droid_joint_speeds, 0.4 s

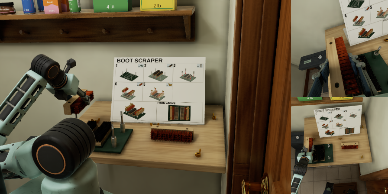R joints -103 114 -125 129 -63 -91 -27, 432 361 985, 69 27 -68, 34 -94 -2, 55. Torso joints 298. Base. Camera -380 -496 1414, 78 52 -35, 54 -84 -5

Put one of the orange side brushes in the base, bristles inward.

[-0.14, 0.03, 0.06, 0.18, -0.02, -0.01, -0.09, 0.70, 0.000, 0.000, 0.000, 0.000]
